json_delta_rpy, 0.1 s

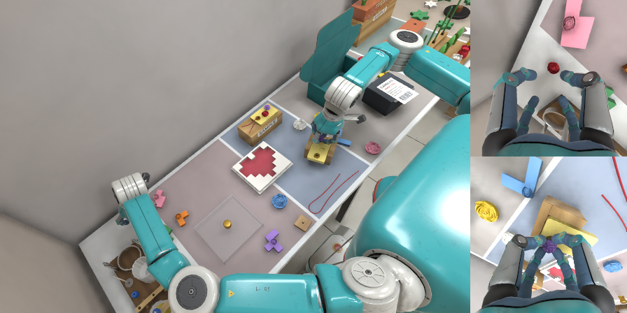R 392 -57 85, 16 0 -99, 1 100 0, 19, tips 0 -14 123, 16 0 122, 0 18 123, -16 0 123. L 614 533 60, 28 20 -94, -10 -97 -24, 52, tips 0 33 123, 33 0 123, 0 -33 123, -32 0 123. Base. Camera 110 453 822, 48 -30 -82, -67 -74 -12

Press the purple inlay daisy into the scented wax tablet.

{"right": {"position": {"x": -0.2, "y": 0.2, "z": -1.5}, "grip": 0.03}}
